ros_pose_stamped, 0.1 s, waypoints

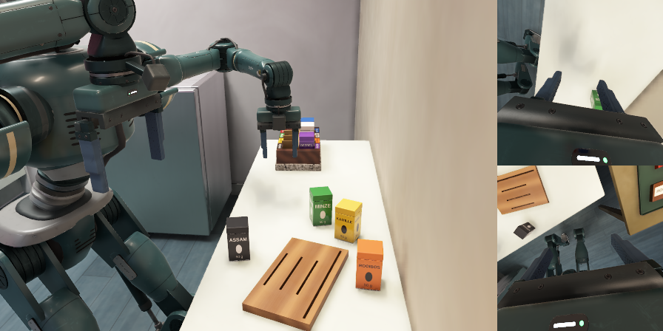R 366 -199 331, 0 0 -100, 0 -100 0, 110. L 351 367 143, 0 1 -100, 92 40 0, 67. Base. Camera 775 -619 557, -43 82 -39, 89 45 -5
right_pose: {position: {x: 0.3660, y: -0.1987, z: 0.3314}, orientation: {x: 1.000, y: 0.000, z: 0.000, w: 0.000}}
right_gripper: {position: 0.1100}
left_pose: {position: {x: 0.3512, y: 0.3672, z: 0.1425}, orientation: {x: -0.549, y: -0.836, z: -0.004, w: 0.001}}
left_gripper: {position: 0.0674}
base: {forward: 0.0000, left: 0.0000, turn_left: 0.000}

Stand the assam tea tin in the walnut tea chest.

right_pose: {position: {x: 0.3661, y: -0.1987, z: 0.3314}, orientation: {x: 1.000, y: 0.000, z: 0.000, w: 0.000}}
left_pose: {position: {x: 0.3590, y: 0.2297, z: 0.1374}, orientation: {x: -0.528, y: -0.849, z: 0.001, w: 0.001}}
base: {forward: -0.0009, left: 0.0002, turn_left: -0.001}
